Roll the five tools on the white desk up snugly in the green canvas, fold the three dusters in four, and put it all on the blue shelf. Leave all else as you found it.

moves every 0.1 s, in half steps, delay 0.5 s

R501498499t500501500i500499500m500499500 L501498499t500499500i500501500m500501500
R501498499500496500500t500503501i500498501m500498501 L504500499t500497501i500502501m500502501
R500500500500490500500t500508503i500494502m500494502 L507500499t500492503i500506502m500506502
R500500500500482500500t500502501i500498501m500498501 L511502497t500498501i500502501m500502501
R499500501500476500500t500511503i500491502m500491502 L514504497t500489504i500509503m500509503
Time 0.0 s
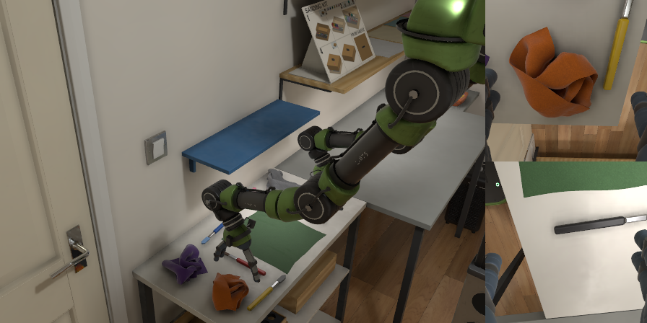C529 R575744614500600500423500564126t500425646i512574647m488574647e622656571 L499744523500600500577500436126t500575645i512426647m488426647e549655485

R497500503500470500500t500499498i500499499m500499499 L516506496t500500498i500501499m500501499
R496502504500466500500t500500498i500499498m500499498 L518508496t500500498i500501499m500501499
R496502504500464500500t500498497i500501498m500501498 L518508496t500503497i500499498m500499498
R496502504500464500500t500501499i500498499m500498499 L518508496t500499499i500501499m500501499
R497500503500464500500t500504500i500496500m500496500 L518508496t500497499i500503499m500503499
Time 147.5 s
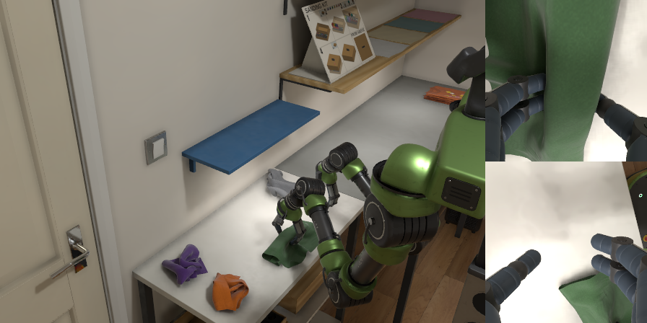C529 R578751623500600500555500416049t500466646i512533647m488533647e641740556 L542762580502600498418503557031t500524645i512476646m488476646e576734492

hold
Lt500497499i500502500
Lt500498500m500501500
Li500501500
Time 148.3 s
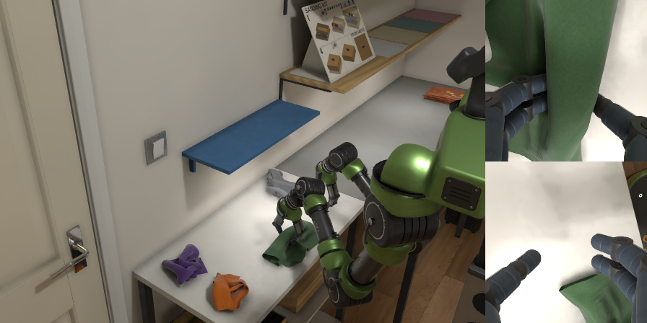C529 R578751623500600500555500416049t500466646i512533647m488533647e641740556 L542762580502600498418503557026t500522645i512479646m488479646e576734492

hold
hold
hold
hold
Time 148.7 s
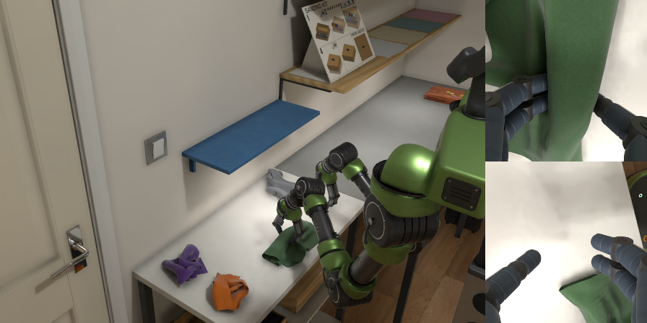C529 R578751623500600500555500416049t500466646i512533647m488533647e641740556 L542762580502600498418503557027t500522645i512479646m488479646e576734492

hold
L500496497
L500494497
L500490497
L500488497
L501486499
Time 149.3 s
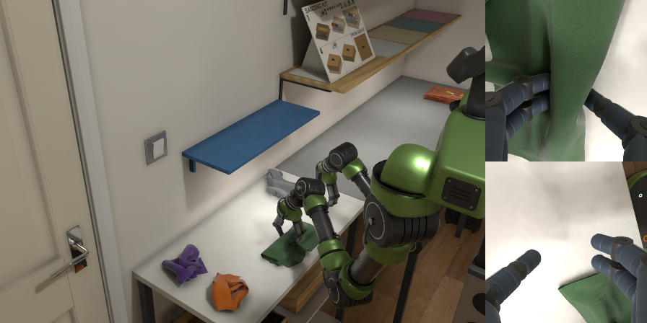C529 R578751623500600500555500416049t500466646i512533647m488533647e641740556 L543762580502600498418503557026t500522645i512479647m488478646e576735492

L501484499
L501484499t500502500i500498500m500499501
L500484497
L500484497t500502500
L500486497
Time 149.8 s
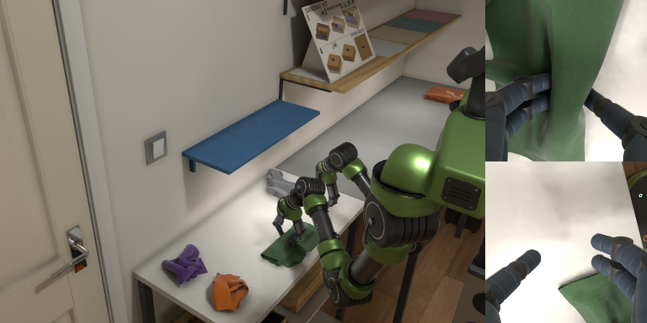C529 R578751623500600500555500416049t500466646i512533647m488533647e641740556 L542761580502600498418503557026t500522645i512479647m488478646e576734492

L500488497
L501490499
hold
hold
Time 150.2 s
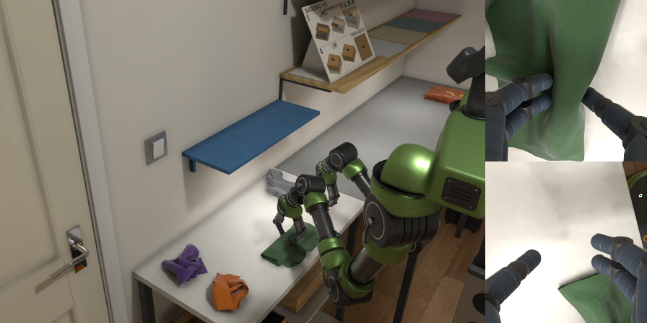C529 R578751623500600500555500416049t500466646i512533647m488533647e641740556 L543759580502600498418503557029t500523645i512477647m488477647e576734493

hold
L500498497
hold
hold
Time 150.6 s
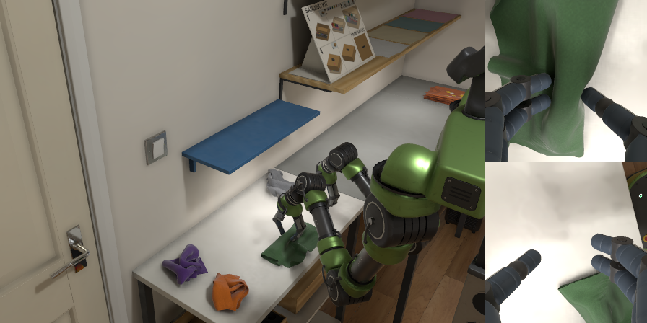C529 R578751623500600500555500416049t500466646i512533647m488533647e641740556 L543757580502600498418503557030t500524645i512477647m488477647e576734494

R494498491500498500500t500499500i500502500m500501500 L499496496t500502500i500499500m500498500
R490500484500496500500t500497500i500503500m500503500 L499494496t500504500i500496500m500496500
R483500477500492500500i500503500 L499490493t500504500
R479500473500490500500t500496500i500504500m500504500 L499488493t500503500m500497500
R476500470500490500500t500497500m500504500 L497486491t500504500i500496500m500496500
R475500468500488500500t500496500i500504500m500504500 L497486491m500496500
R475502466500488500500m500504500 L497488491t500505500i500495500m500495500
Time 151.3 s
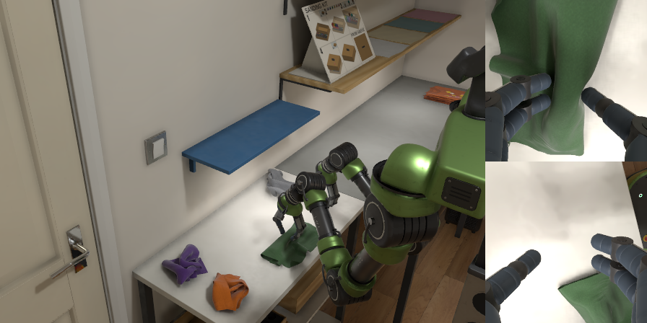C529 R578751622500600500555500417050t500466646i512533647m488533647e640740556 L542757580502600498418503557031t500525645i512477647m488477647e576734494

R475502466500488500500t500496500i500504500m500504500 L497488491t500503500
R475502466500490500500 L499490490503500500500t500505500i500495500m500495500
R474502467499490501500t500496500i500504500m500504500 L497492489
R474500467497490503500 L497494489504500499500t500506500i500494500m500494500
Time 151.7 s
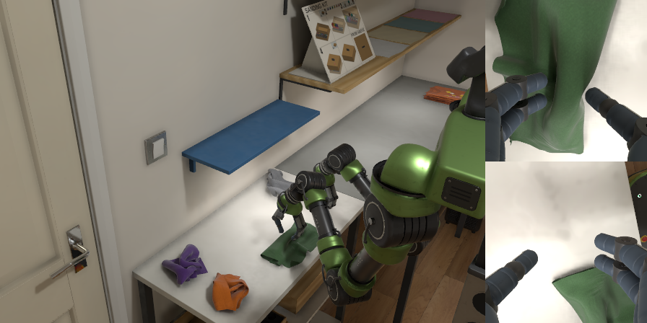C529 R575751619500600500559500419058t500462645i512537647m488537647e640740555 L542755579502600498418503557040t500529645i512472647m488472647e576734494

R475500468497490503500t500496500i500504500m500504500 L495496489t500503500i500497500m500497500
R476500467497490503500i500504500 L495498489504502499500t500506500i500494500m500494500
R476502467497490503500t500496500i500504500m500504500 L495498489t500503500i500496500m500496500
R476502467497490503500i500503500 L495498489504502499500t500506500i500494500m500494500
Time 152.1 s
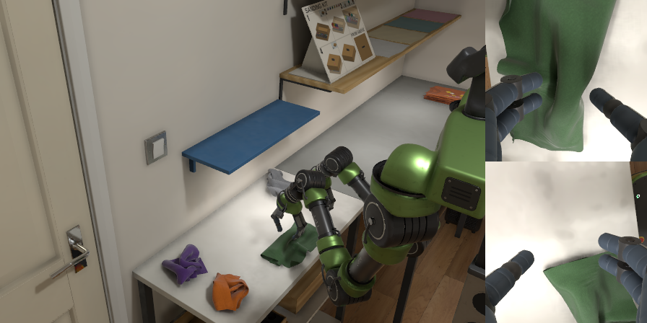C529 R571751614501600500564500423065t500458645i512540647m488541647e640740554 L542754578502600499418503557049t500534645i512468647m488468647e576734493

R478502469497490503500t500496500i500504500m500504500 L495498489t500503500
R476502470497490503500 L496498487t500506500i500494500m500494500
R476502470497492503500t500496500i500504500m500504500 L497498489504502499500t500504500i500496500m500496500
R476500470497492503500 L497498489t500506500i500494500m500494500
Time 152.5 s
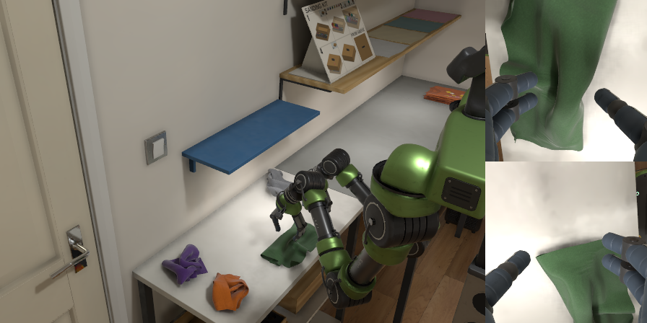C529 R567752609499600499568499427073t500454646i512544647m488544647e639740553 L541753577503600500418502557060t500539646i512463647m488463647e575735491

R476500467497492503500t500496500i500504500m500504500 L495500489504502499500m500496500
R476500467499490504500 L495500489t500506500i500494500m500494500
R476500470499490504500t500496500i500504500m500504500 L495500489504502499500
R476502470497490503500 L496498490t500506500i500495500m500494500
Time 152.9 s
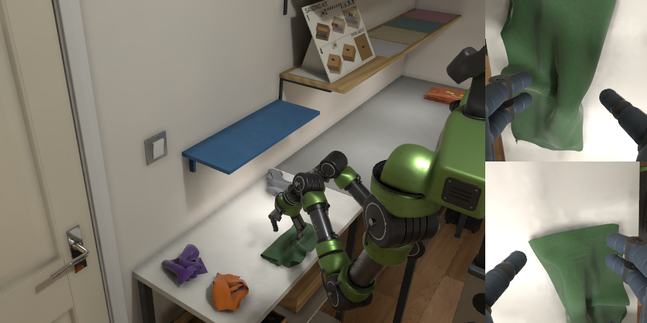C529 R563752604498600497572499430080t500451646i512548647m488548647e639740552 L540753575503600502419502558070t500544646i512457647m488457647e575735490

R476502470497490503500t500496500i500504500m500504500 L496498487504502499500i500496500
R476502470497490503500 L496498487t500505500i500495500m500495500
R478500471497492503500i500503500m500503500 L496500487504502499500t500504500i500495500m500495500
R481500474499492501500 L496498490t500504500
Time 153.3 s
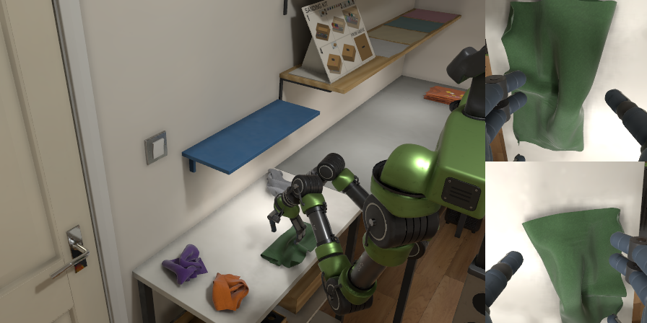C529 R559753599497600496575499434088t500447646i512552647m488552647e638740551 L539753574504600504419501559082t500550646i512451647m488451647e575736488

R485500479499494501500t500499500 Lt500502500
L499498496i500499499
hold
R499498496
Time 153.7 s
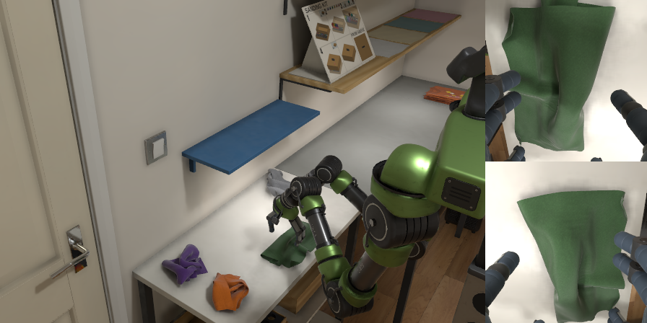C529 R555753595496600494579500438095t500443646i512555647m488555647e637740551 L539753572505600506420500560092t500555646i512446647m488446647e575737486

hold
hold
hold
R501506499i500501500 L500506497i500501500m500498499
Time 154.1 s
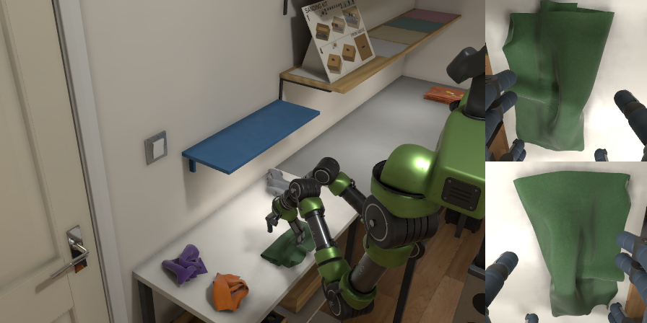C529 R553753592495600493580500441097t500442646i512557647m488557647e637740551 L538753571505600507420500560097t500558646i512444647m488443647e575737485

R500514500t500504500i500499500m500498500 L499514499t500498500i500502500m500502499
R499524499t500502500 L497524500t500497500i500503500m500501500
R497530500t500503500 L497530500m500503500
R496536499499500499500i500498500m500498500 L494536500499500499500t500498500i500503500
R497538500t500502500i500499500m500499500 L494538500t500495500i500505500m500505500
R497538500t500506500i500496500m500496500 L494540500t500499500i500502500m500501500
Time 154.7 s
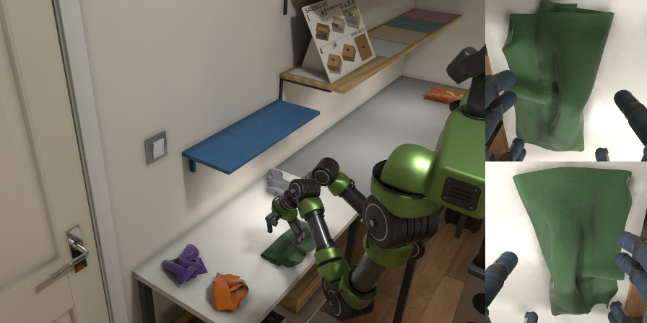C529 R553754592495600493580500441097t500442646i512557647m488557647e637740551 L538754571505600507420500560097t500558646i512444646m488443647e575737484

R499538499t500501500i500501500m500500499 L497538500i500499500m500501500
R499532499t500505500i500496500m500496500 L499532499i500498500
R501524499t500498500i500499500m500501500 L500524497
R501516499t500498500
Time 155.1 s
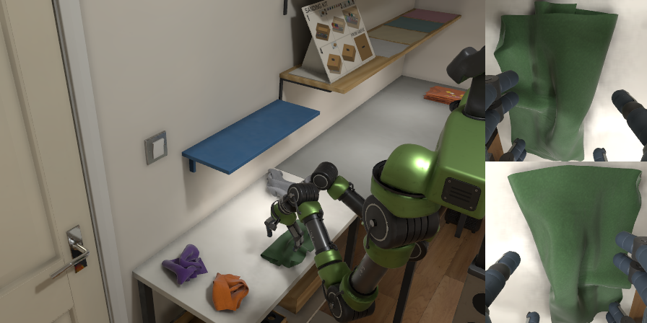C529 R552759592496600492580499441092t500445646i512555647m488554647e638740550 L537759571506600506420501560091t500554646i512447646m488446647e576738483

Rm500501500 L500508497
hold
hold
hold
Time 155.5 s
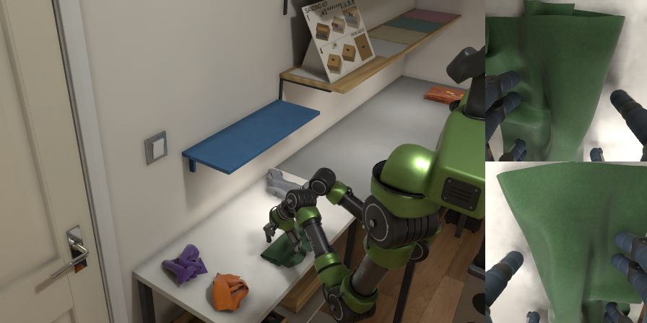C529 R552765592496600492580499441086t500449646i512553647m488552647e640740549 L537764572506600506420501560090t500554646i512447646m488447647e576738482

Rt500499500
hold
Ri500500499 L503498500
hold
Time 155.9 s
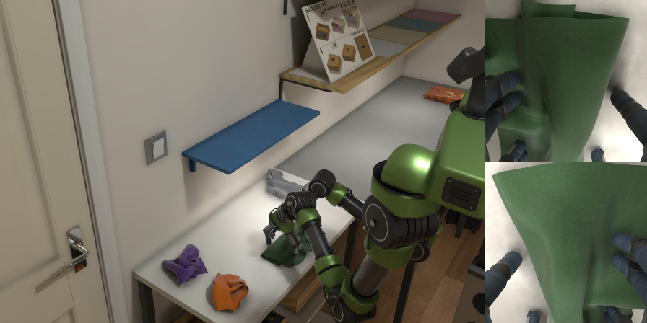C529 R552766592496600492580498441089t500446646i512553647m488553647e640740549 L536766571506600506420501560090t500554646i512447646m488447647e576738481

hold
Rt500498499
Ri500500501 L500498500
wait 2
Rt500501501
R503500497t500500501i500501501m500501500 L503498497t500501500i500499500m500499500
R506500494 L507498493
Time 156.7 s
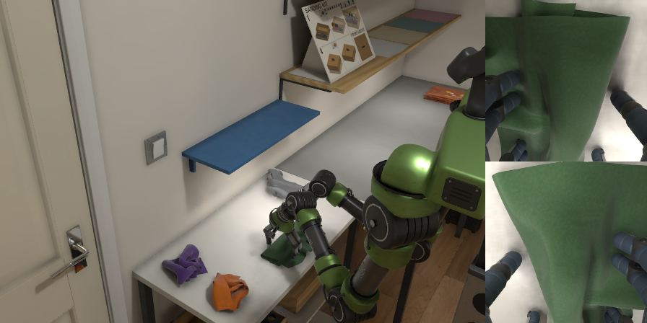C529 R552766592496600492580499441090t500446645i512553646m488553647e640740549 L537766572506600506420501560090t500554646i512447646m488447647e576738481

R513500490t500498500i500504500m500503500 L513500490t500503500i500497500m500498500
R517502486m500502500 L517500486
R523502483501500501500t500499500 L520500483i500498500
R524500482i500503500 L523498483
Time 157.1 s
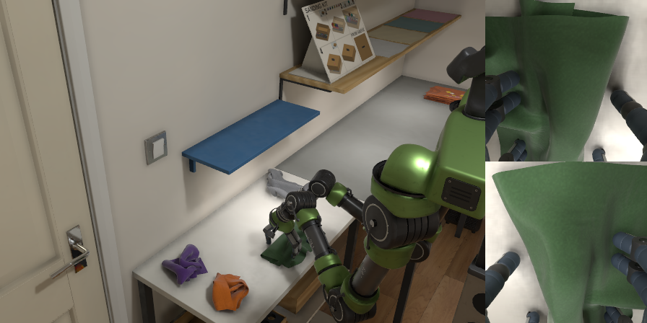C529 R552766592496600492580498441091t500445645i512553647m488553647e640740549 L537765572506600506420501560090t500554646i512447646m488447647e576738481

R526500481i500502500 L524498482
R526500481 L524498482
R524500482 L523498481
R523500481 L523498481
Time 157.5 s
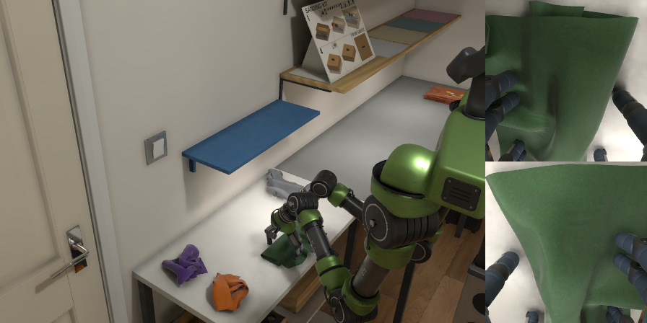C529 R554766591496600492580498441095t500443645i512556647m488555647e642741548 L539766570506600506420501560095t500556646i512445646m488445647e577739479

R523500481i500500499 L523500481
R523500481i500499500 L524500482
R524500482 L524500482
R524500482 L524500482
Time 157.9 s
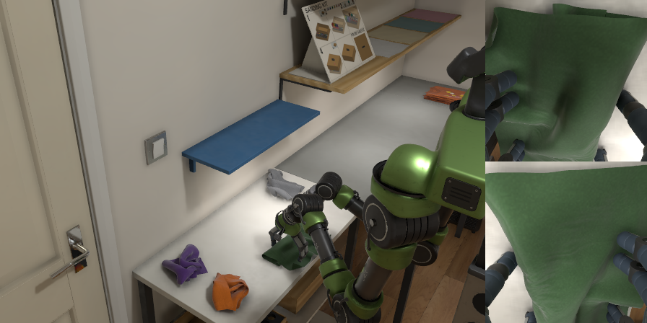C529 R557766588496600493580499441096t500443646i512557647m488555647e646741546 L542765568506600506420501560095t500557646i512445646m488445647e579740477

R524502482501500501500t500503500i500497500m500498500 L523500481501500501500t500498500i500503500m500502500
R524504479503500506500t500507501i500494501m500495501 L523500481504500504500t500494501i500506501m500505501
R523506481506500509500t500512501i500490501m500491501 L522504482507500507500t500489501i500509501m500508501
R520506483508502511500t500513500i500490500m500491500 L520506483510498510500t500488500i500510500m500509500
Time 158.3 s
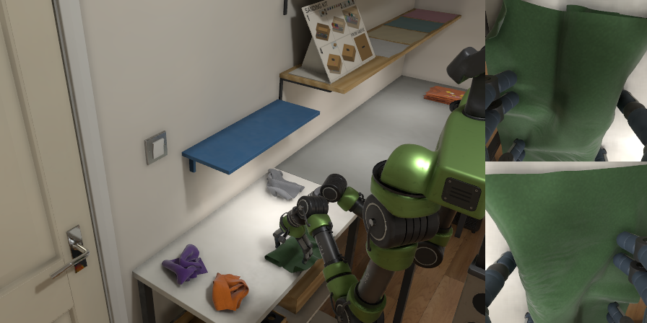C529 R561766585496600493580499441095t500443646i512556646m488555647e650742544 L546765565506600506420501560095t500557646i512445646m488445647e580740474

R519508488510502513500t500511500i500491501m500492500 L517508486510498513500t500489500i500509500m500508500
R516510490511502514500t500507499i500492500m500493499 L514510489511498514500t500490499i500510500m500509499
R511510492510502513500i500493500 L511508492510498513500t500495499
R510508493507500510500t500504499i500493499m500493499 L509508492507500510500t500497499i500508500
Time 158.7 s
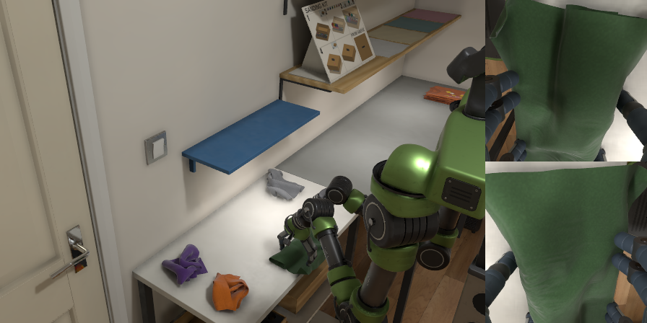C529 R564766583494600494580501441087t500447646i512553647m488551647e655742541 L549766562504600508420499560087t500552646i512449647m488449647e582741469

R507506493506500509500t500506500i500492500m500492500 L506504494506500509500i500506500
R509504494t500505500i500494500m500494500 L506502494506500506500t500502500i500502500m500502500
R507502493504500504500t500503500i500496500m500496500 L506500494t500503500i500501500m500501500
R506502494t500501500i500499500m500499500 L506500494504500504500i500499500m500499500
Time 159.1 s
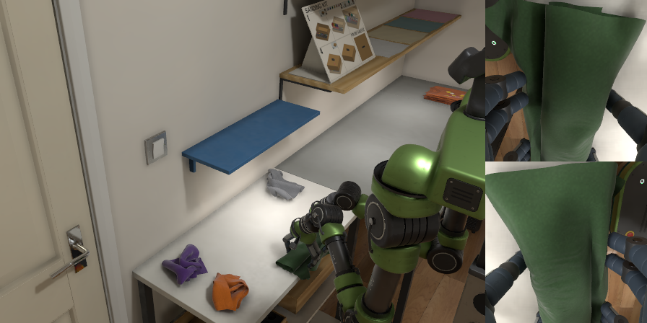C529 R567767581487599499579510440071t500457646i512545647m488545647e662742538 L552767560498599513420490559068t500541646i512455647m488456647e584742463

R504502496t500498500i500502500m500502500 Lt500502500
Rt500497500i500503500m500503500
Rt500497500
hold
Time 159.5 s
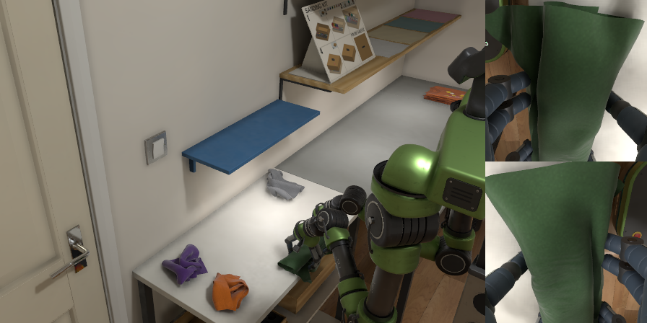C529 R568767580483599502579515440064t500459645i512540647m488540646e667742536 L552767560494599516420486558067t500542645i512458647m488458646e585742460

Rt500498500
hold
hold
Rt500500501i500499500m500499500 Lt500499500i500501500m500501500
